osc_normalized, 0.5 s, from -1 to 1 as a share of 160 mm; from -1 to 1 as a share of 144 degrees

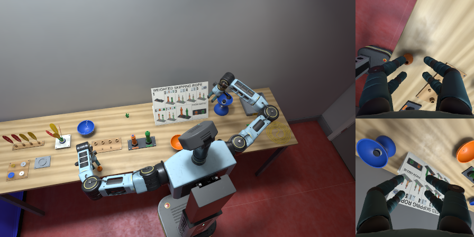R 492 -344 322, 24 10 -97, -39 92 -1, 42, tips 19 -29 131, 19 29 131, -19 29 131, -19 -29 131. L 435 524 84, 0 0 -100, 95 32 0, 34, tips 19 25 131, 19 -25 131, -19 -25 131, -19 25 131. Base. Camera -292 302 1541, 49 -24 -84, -39 -92 4

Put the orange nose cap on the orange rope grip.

[0.020, 0.003, -0.008, 0.000, 0.001, 0.000, 0.25, 0.000, 0.000, 0.000, 0.000, 0.000, 0.000, 0.000, 0.000, 0.000, 0.000, 0.000, 0.000, 0.016, -0.004, -0.008, 0.000, 0.001, 0.000, 0.38, 0.000, 0.000, 0.000, 0.000, 0.000, 0.000, 0.000, 0.000, 0.000, 0.000, 0.000, 0.000, -0.140, -0.086, 0.000]
